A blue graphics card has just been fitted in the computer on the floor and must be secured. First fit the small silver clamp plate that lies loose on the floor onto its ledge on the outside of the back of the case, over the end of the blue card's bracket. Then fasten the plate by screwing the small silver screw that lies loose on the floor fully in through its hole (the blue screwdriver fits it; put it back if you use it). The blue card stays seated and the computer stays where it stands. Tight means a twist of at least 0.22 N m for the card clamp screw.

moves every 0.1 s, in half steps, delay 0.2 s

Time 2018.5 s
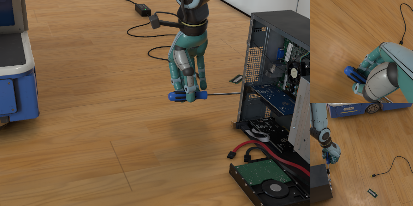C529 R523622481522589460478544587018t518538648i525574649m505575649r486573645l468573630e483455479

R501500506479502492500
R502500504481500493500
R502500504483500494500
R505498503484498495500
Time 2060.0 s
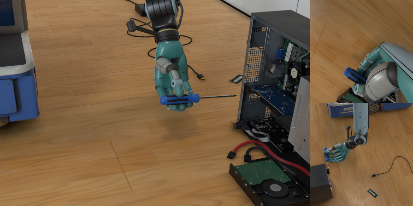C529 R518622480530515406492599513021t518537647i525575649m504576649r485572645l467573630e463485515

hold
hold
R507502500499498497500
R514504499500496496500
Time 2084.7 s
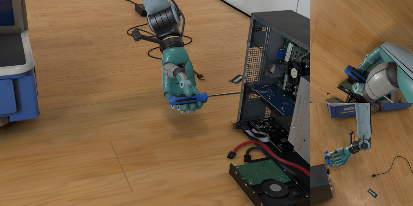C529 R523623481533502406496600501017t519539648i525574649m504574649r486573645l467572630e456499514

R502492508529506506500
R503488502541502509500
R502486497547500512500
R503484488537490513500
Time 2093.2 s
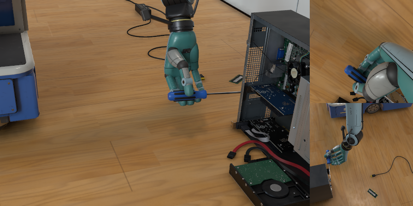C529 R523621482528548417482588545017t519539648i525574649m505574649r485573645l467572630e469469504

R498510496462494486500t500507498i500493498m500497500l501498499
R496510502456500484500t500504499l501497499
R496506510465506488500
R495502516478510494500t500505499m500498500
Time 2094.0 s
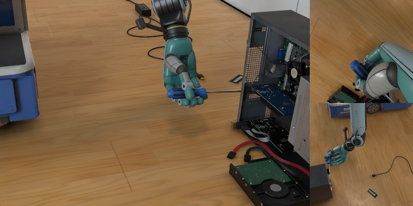C529 R524621480533526409488597523000t518550645i525565647m505566647r486570644l467571629e462482510

Rt500498501i499500500
R500500500t500498501i500501501
Rt500497501i500502501m500501501l500501500
R497500498t500499500
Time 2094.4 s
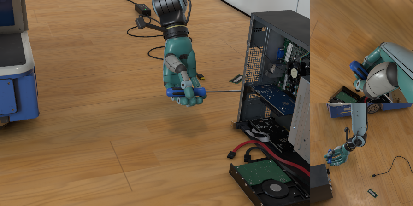C529 R524621481533526409489597523002t518547647i525566648m505567648r486571645l468572630e462482510

R492500498t500499500
R490500496i500499500l500501500
Rt500496501i500502500m500502500
Ri500503500
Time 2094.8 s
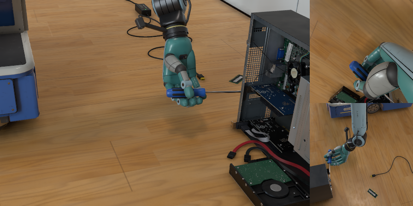C529 R523621481533526409489597523005t518545647i525568649m505568649r486571645l468573630e462482510

hold
hold
hold
hold
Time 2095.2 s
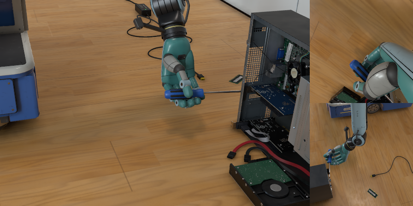C529 R522621480533526409489597523011t518542648i525571649m505570649r486571645l468574630e462482510

R496500500
R491500499i500499500
R484500499
R479498499
R472498499i500499500
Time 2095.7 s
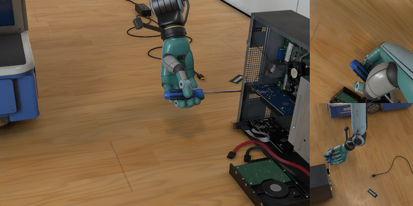C529 R522621480533526409489597523011t518541648i525571649m505570649r486571645l468574630e462481510

R468498499502500501500
R468496502511502502500i500498500
R472494504522502506500
R475492506531504507500
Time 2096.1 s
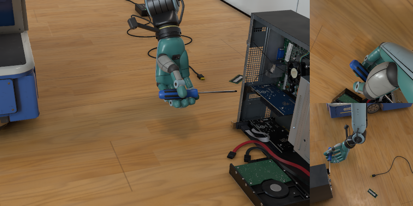C529 R518621480533526409489596524011t518541648i525571649m505570649r486571645l468574630e461479511

R479490508534504509500
R477490507536504510500
R480492506538504511500
R481494505538504511500i500500499
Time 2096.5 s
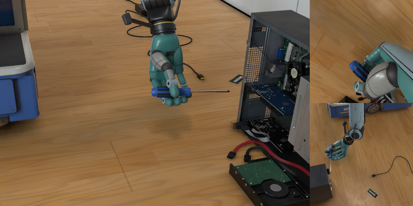C529 R513621481531540414485591538011t518541648i525570650m505570649r486571645l468574630e464469508

R485494505538504511500
R488494504538502511500
R488496504538502511500
R491496504538502511500
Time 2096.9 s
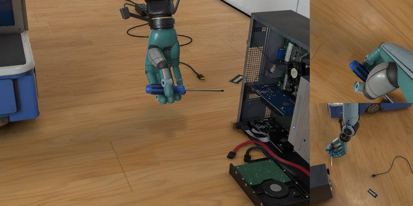C529 R510621483526558423481582555011t518541648i525570649m505570649r486571645l468574630e469460502

R493498503536502510500
R494498501531500510500
R496498500528500508500
R494498499526500507500
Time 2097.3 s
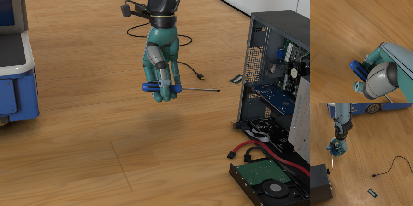C529 R508621484522573435476568569011t518541648i525570649m505570649r486571645l468574630e477454496

R494498499526500507500i499499501
R496500500530500509500
R494500501531500510500
R495500504536500510500
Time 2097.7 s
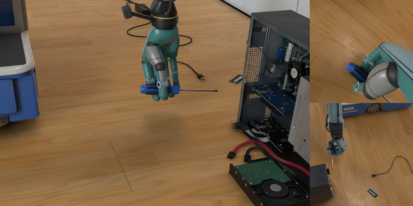C529 R507621485519582446474557578012t518541648i525570650m505570649r486571645l468574630e480452489

R494500506539500510500i501499499
R493502503539502510500t501501500
R493504503539502510500
R494508501539500510500
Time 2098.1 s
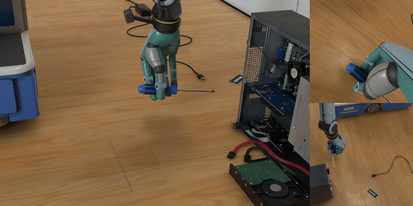C529 R505622486514591461471541586012t518541648i525570649m505570649r486571645l468574630e479454481

R495512504539500510500
R493516503539500512500t500502500
R493520503538500511500
R493520500538500511500t500502499
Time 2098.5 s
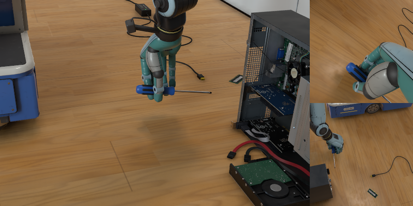C529 R504624487508598480469522593011t518541648i525570649m505570649r486571645l468574630e477459472

R493518500531500510500
R496510500522500506500
hold
R500502500506500501500
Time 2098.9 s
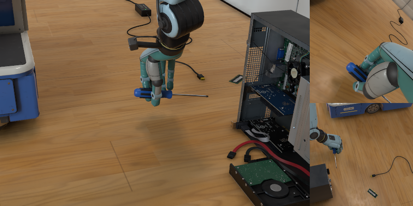C529 R503627488502600498468503595011t518541648i525570649m505570649r486571645l468574630e475468465

Rt499501500
Ri499500500
hold
R500502500
